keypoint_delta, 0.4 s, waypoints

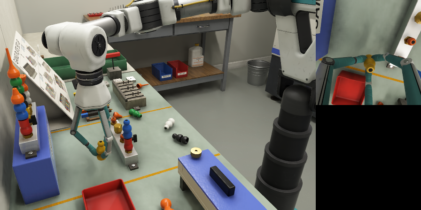R -158 443 573, 0 100 0, 98 0 19, 13, tips 0 -10 198, 11 8 199, -13 8 199. Base. Camera 510, -1 47 88, 100 1 0

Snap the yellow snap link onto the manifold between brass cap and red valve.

R542403585491500482511499522t500524489i468478482m534481483 B500500500
